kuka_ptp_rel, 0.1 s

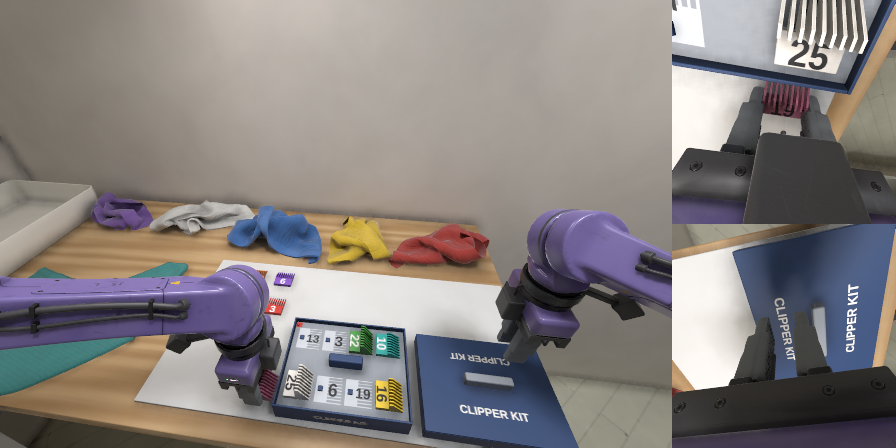R joints 126 80 70 128 -33 -123 12, 380 -300 92, 0 0 -100, -98 20 0, 23. L joints 119 42 66 125 -48 -89 2, 383 108 20, 0 0 -100, -98 19 0, 40. Torso joints 549. Base. Camera 137 -6 521, 80 -5 -59, -6 -100 0

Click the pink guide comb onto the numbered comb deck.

L: PTP_REL {A1 0.68, A2 0.06, A3 0.23, A4 -0.07, A5 0.99, A6 -0.49, A7 -0.04}
L: GRIP(34.6)
